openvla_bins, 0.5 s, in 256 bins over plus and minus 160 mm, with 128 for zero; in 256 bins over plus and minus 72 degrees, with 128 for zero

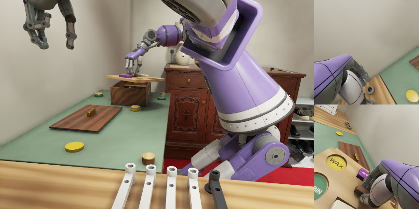R -122 -163 1101, -7 97 24, -76 11 -65, 8, tips 15 35 124, 24 58 125, 6 58 125, -10 43 56. L -234 -140 471, -3 96 27, 99 6 -9, 45, tips 15 -9 125, 21 -71 127, 4 -67 126, -10 -40 66. Base. Camera 1072, 4 -96 -27

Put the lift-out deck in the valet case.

116 109 203 126 189 145 0 128 128 128 128 128 128 128 128 128 128 128 128 128 128 128 128 128 128 118 128 128 128 128 128 128 128 128 128 128 128 128 128 128 128
